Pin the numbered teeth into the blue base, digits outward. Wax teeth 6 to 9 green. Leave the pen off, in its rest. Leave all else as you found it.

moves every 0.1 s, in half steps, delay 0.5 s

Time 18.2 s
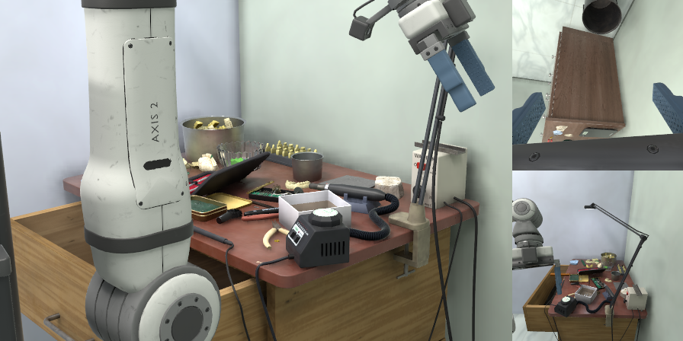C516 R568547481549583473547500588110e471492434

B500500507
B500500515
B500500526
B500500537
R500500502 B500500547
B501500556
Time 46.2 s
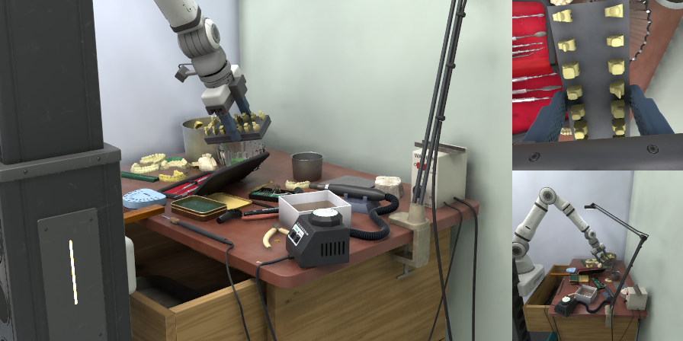C516 R489594651534588533528457586062e431478577

R462502489482442494500
R462502491484442494500
R462502491484442496500
R462504491482442496500
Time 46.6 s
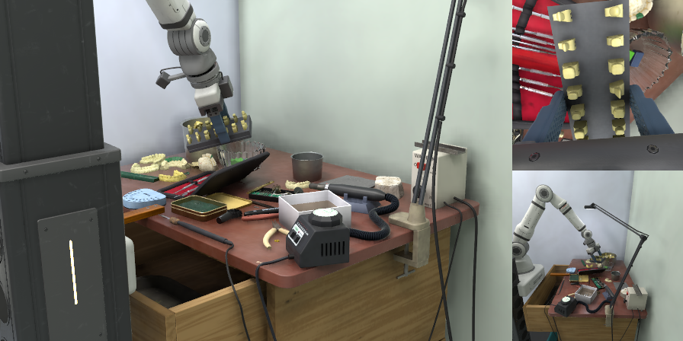C516 R482594648526591533496467594062e429477574

R462504491482444496500
R462504491484444494500
R462502491484442496500
R462504491482442496500
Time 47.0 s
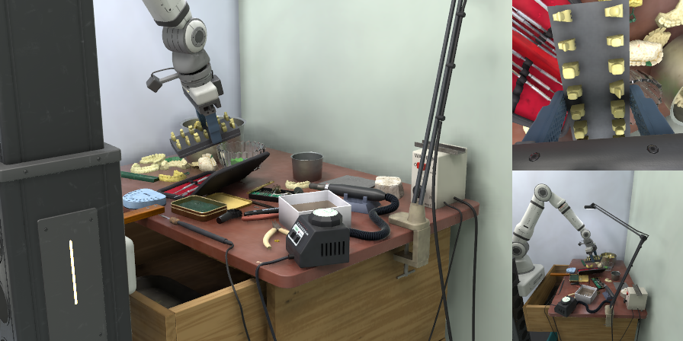C516 R474595646516594530458479588062e428475573

R462504491482444496500
R462504491484444494500
R464504491484444496500
R464506491482444496500
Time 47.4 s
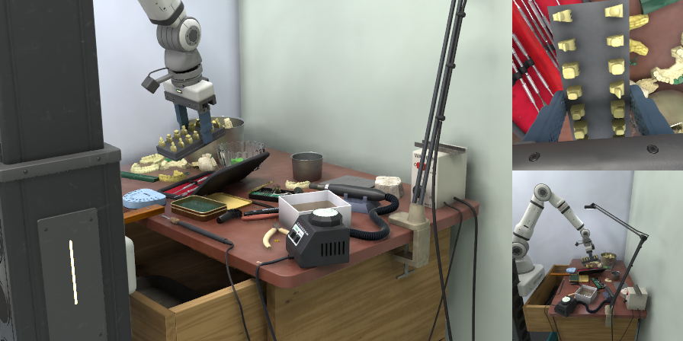C516 R466596644509597524426490566062e426475573

R462508491482444496500
R450512489486442496500
R434516485490442498500
R414524485492442500500
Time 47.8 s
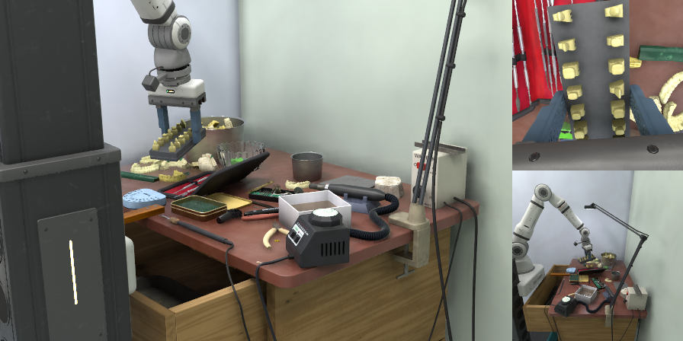C516 R459597642504599514405499532062e424475575

R400532486494442502500
R394538486496442502500
R398540486496444502500
R416542487496454502500
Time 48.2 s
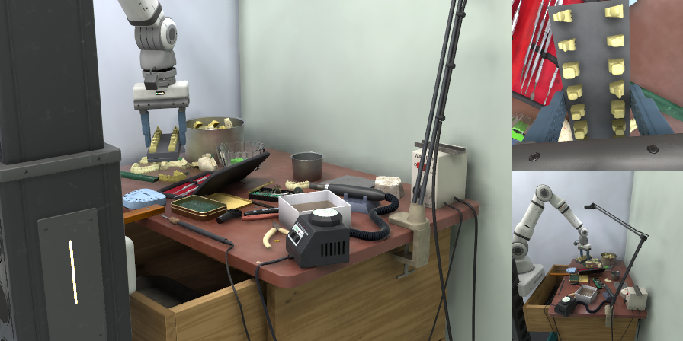C516 R450599640503600504400503492062e421476577

R440544493498466502500
R470544497498482502500
R490538498500494502500
R500530498
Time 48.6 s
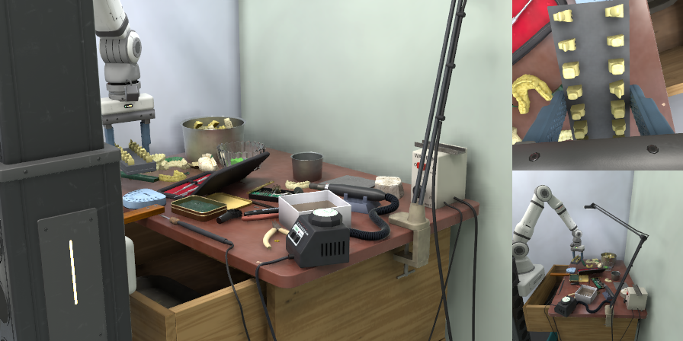C516 R430606637502600501412502452062e414475579

R500520498
hold
R500502500
R500502500500500500500
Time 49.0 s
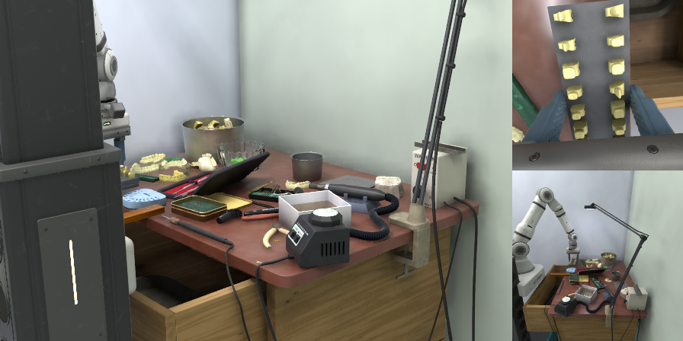C516 R419616636500600500424500435062e410479587

hold
R500502500500500500510
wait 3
R500496500
R500484500
